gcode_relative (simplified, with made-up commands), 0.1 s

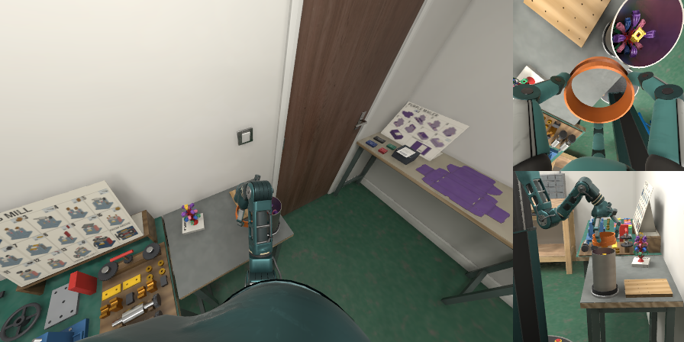R 447 188 232, 4 2 -100, -56 -83 -4, 96, tips 0 -55 152, 49 28 152, -50 29 152. Base. Head 20 47. Camera 105 28 880, 64 23 -73, 34 -94 0

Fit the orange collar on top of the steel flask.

G91 G1 X14.5 Y-13.7 Z3.6 A0.0 B0.1 C-1.2 S81.5
